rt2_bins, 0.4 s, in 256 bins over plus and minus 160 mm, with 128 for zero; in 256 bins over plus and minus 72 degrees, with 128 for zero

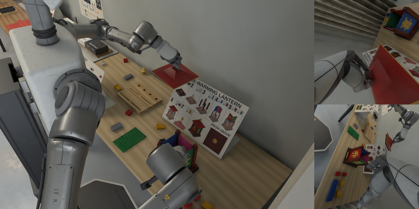R 289 -432 333, 42 -31 -85, 37 92 -15, 104, tips 9 -10 133, 25 112 135, 7 113 135, -11 113 131. L 598 62 374, 59 9 -80, -15 99 1, 13, tips 15 -30 134, 19 -69 136, 7 -48 68, -11 -47 60. Base. Camera -26 -752 1031, 40 63 -67, 85 -53 1

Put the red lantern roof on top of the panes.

0 128 128 128 128 128 128 0 128 128 128 128 128 128 128 128 128 128 128 128 95 59 122 128 128 128 255 128 128 128 128 128 128 128 128 128 128 128 128 128 128 128
